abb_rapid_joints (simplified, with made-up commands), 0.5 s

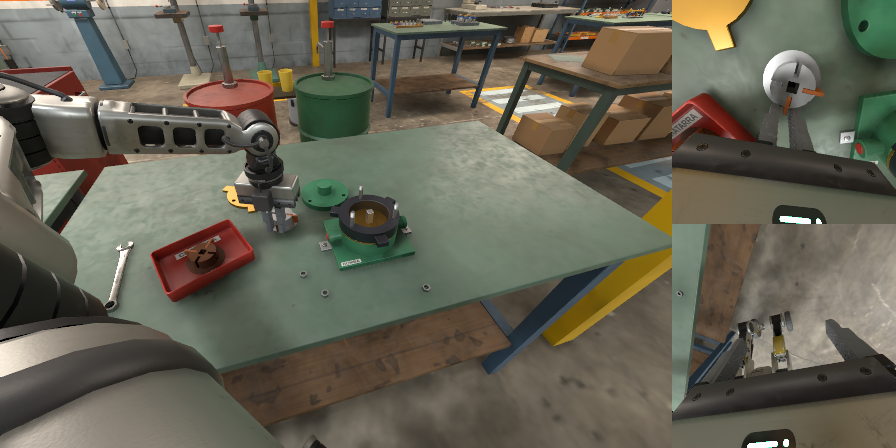R joints 118 58 -95 122 -67 98 -115, 341 -215 1067, 0 0 -100, 0 -100 0, 110. L joints 98 77 -112 107 -92 76 55, 386 390 872, 0 0 -100, 44 -90 0, 15. Torso joints 393. Base. Head 34 43. Camera 109 46 1271, 61 41 -68, 56 -83 0
T_ROB_R: MoveAbsJ [117.9,58.1,-94.7,122.0,-67.3,98.2,-115.0], v10, fine, tool0;
T_ROB_R: g_MoveTo 110.0;
T_ROB_L: MoveAbsJ [98.4,77.5,-112.2,106.7,-92.3,76.2,55.5], v10, fine, tool0;
T_ROB_L: g_MoveTo 14.8;
Set_torso [393.1];
Set_base [0.0,0.0,0.0];
Set_head [34.1,43.0];

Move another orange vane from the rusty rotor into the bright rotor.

T_ROB_R: MoveAbsJ [118.0,58.1,-94.7,122.1,-67.2,98.2,-114.9], v10, fine, tool0;
T_ROB_L: MoveAbsJ [101.4,85.5,-108.8,111.9,-91.9,82.5,36.3], v100, fine, tool0;
T_ROB_L: g_MoveTo 24.7;
